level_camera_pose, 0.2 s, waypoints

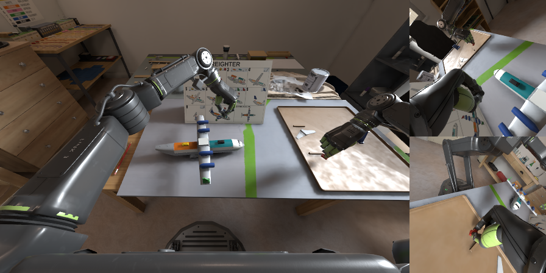R 496 468 302, 0 100 0, -90 0 -44, 0, tips 15 38 124, 17 52 126, 6 44 67, -9 40 59, -21 40 54. L 82 379 452, 0 100 0, -97 0 24, 0, tips 16 -43 120, 22 -49 125, 6 -46 123, -10 -43 57, -22 -41 52. Base. Head 0 49. Camera 529, 0 76 65, 100 0 0
R624617325500600500410500456000t500500500i500500500m500500500r500500500l500500500 L521595363500600500403500524000t500500500i500500500m500500500r500500500l500500500 B500500500 E500500

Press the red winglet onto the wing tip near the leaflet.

R624611326t501510497i502488495m500500497r499501498l500501498 L521595363500600501403500524000t500504501i501501500m498498501r500499498l500499498
